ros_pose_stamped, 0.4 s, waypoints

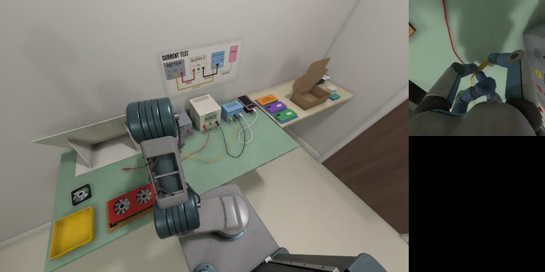R 458 65 51, -7 -2 -100, 27 -96 0, 1, tips 0 -11 160, 45 0 157, 0 9 156, 24 0 99. Base. Head -28 51. Camera 7 128 738, 55 -29 -78, -46 -89 0
pose: {position: {x: 0.4582, y: 0.0645, z: 0.0508}, orientation: {x: 0.990, y: 0.135, z: -0.037, w: 0.006}}
gripper: {position: 0.0011}
thumb: {thumb_x: 0.0000, thumb_y: -0.0109, thumb_z: 0.1597}
index: {index_x: 0.0452, index_y: 0.0000, index_z: 0.1573}
middle: {middle_x: 0.0000, middle_y: 0.0092, middle_z: 0.1561}
ring: {ring_x: 0.0237, ring_y: 0.0000, ring_z: 0.0987}
base: {forward: 0.0000, left: 0.0000, turn_left: 0.000}
head: {pan: -0.482, tilt: 0.897}

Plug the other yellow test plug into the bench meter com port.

pose: {position: {x: 0.4571, y: 0.0645, z: 0.0533}, orientation: {x: 0.990, y: 0.135, z: -0.038, w: 0.005}}
gripper: {position: 0.0000}
thumb: {thumb_x: 0.0000, thumb_y: -0.0085, thumb_z: 0.1553}
index: {index_x: 0.0449, index_y: 0.0000, index_z: 0.1570}
middle: {middle_x: 0.0000, middle_y: 0.0022, middle_z: 0.1531}
ring: {ring_x: 0.0238, ring_y: 0.0000, ring_z: 0.0984}
head: {pan: -0.480, tilt: 0.897}
